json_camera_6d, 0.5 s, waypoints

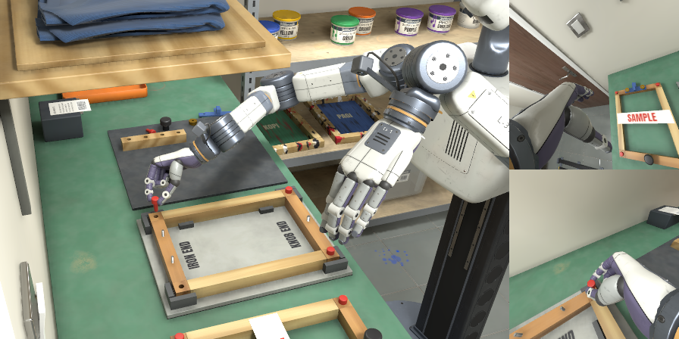R -228 66 1381, -32 94 -12, -91 -27 33, 5, tips 15 33 124, 16 60 125, 7 45 63, -10 42 56, -22 42 51. L 143 58 848, -5 83 56, 72 -36 60, 96, tips 15 12 123, 21 -106 124, 4 -106 125, -13 -107 122, -28 -104 102. Base. Camera 924, 5 -83 -56
{"right": {"position": [-0.228, 0.066, 1.381], "rotation": [-0.277, -0.216, -0.936, -0.905, -0.268, 0.329], "gripper": 0.005, "thumb": [0.015, 0.033, 0.124], "index": [0.016, 0.060, 0.125], "middle": [0.007, 0.045, 0.063], "ring": [-0.010, 0.042, 0.056], "little": [-0.022, 0.042, 0.051]}, "left": {"position": [0.143, 0.058, 0.848], "rotation": [-0.694, -0.430, 0.578, 0.718, -0.358, 0.597], "gripper": 0.096, "thumb": [0.015, 0.012, 0.123], "index": [0.021, -0.106, 0.124], "middle": [0.004, -0.106, 0.125], "ring": [-0.013, -0.107, 0.122], "little": [-0.028, -0.104, 0.102]}, "base": [0.000, 0.000, 0.000]}

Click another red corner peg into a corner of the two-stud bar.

{"right": {"position": [-0.229, 0.071, 1.380], "rotation": [-0.263, -0.236, -0.936, -0.907, -0.270, 0.323], "gripper": 0.000, "thumb": [0.017, 0.048, 0.120], "index": [0.018, 0.047, 0.121], "middle": [0.007, 0.045, 0.063], "ring": [-0.011, 0.042, 0.057], "little": [-0.022, 0.042, 0.050]}, "left": {"position": [0.143, 0.058, 0.848], "rotation": [-0.694, -0.429, 0.578, 0.718, -0.358, 0.597], "gripper": 0.096, "thumb": [0.015, 0.012, 0.123], "index": [0.021, -0.106, 0.124], "middle": [0.004, -0.106, 0.125], "ring": [-0.013, -0.107, 0.122], "little": [-0.028, -0.104, 0.102]}, "base": [0.000, 0.000, 0.000]}
